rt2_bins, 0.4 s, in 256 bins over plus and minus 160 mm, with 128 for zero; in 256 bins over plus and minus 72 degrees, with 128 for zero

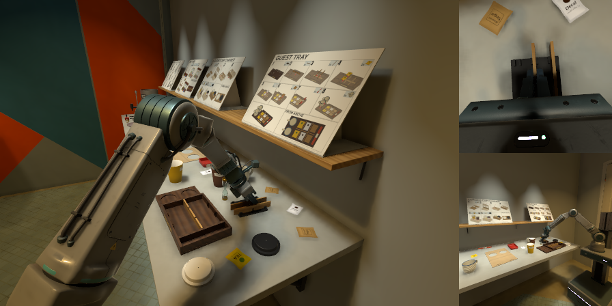R 409 -568 776, -4 -57 -82, -100 8 -1, 4. Base. Camera -189 -152 1264, 83 -42 -37, -45 -90 2

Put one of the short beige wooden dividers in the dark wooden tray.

0 128 128 141 128 128 128 255 128 128 128
